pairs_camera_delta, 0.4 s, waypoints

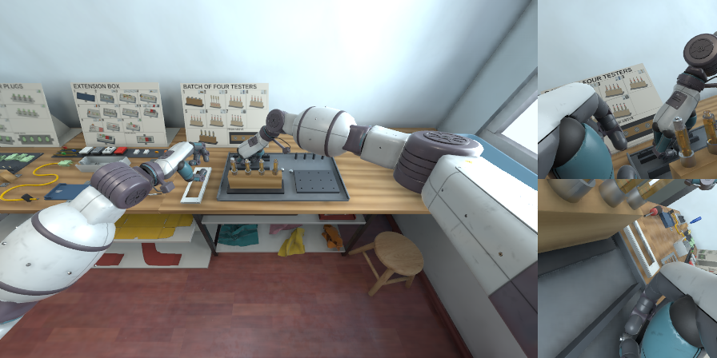R -90 -79 824, -13 38 92, -95 22 -22, 0, tips 24 43 133, 27 72 135, 9 55 81. L -217 -44 623, 39 25 89, -7 97 -24, 10, tips 24 -36 133, 26 -80 135, 9 -54 93. Base. Head 0 45. Camera 544, 0 -71 -71

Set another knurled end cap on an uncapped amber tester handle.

R: position x=+0 y=-6 z=-6 rotation rx=+0.5 ry=-0.7 rz=-0.2 grip=+1 thumb thumb_x=+0 thumb_y=+6 thumb_z=-3 index index_x=+1 index_y=-6 index_z=-3 middle middle_x=+1 middle_y=+1 middle_z=-3 | L: position x=+0 y=-1 z=-1 grip=-1 thumb thumb_x=+0 thumb_y=+0 thumb_z=+0 index index_x=+0 index_y=+0 index_z=+0 middle middle_x=+0 middle_y=+0 middle_z=+0 | base forward=+0 left=+0 turn_left=+0.0
